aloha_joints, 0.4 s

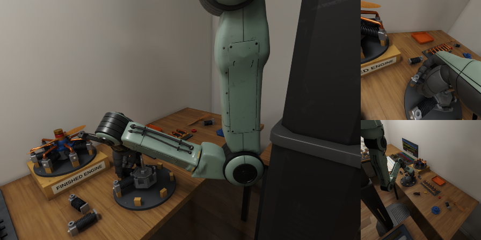R joints -38 -12 126 -38 -104 92, 420 103 58, 20 14 -97, 47 -88 -3, 22, tips 20 34 149, 31 74 149, 8 76 150, -14 52 67. Torso joints 646. Base. Camera -128 380 475, 63 -68 -38, -75 -66 -5
[-0.659, -0.213, 2.205, -0.668, -1.810, 1.597, 0.19, 0.020, 0.034, 0.149, 0.031, 0.074, 0.149, 0.008, 0.076, 0.150, -0.014, 0.052, 0.067, 0.646, 0.000, 0.000, 0.000]

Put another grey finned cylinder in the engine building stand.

[-0.659, -0.213, 2.205, -0.668, -1.811, 1.597, 0.28, 0.020, 0.028, 0.149, 0.031, 0.082, 0.150, 0.008, 0.083, 0.150, -0.014, 0.052, 0.068, 0.646, 0.000, 0.000, 0.000]
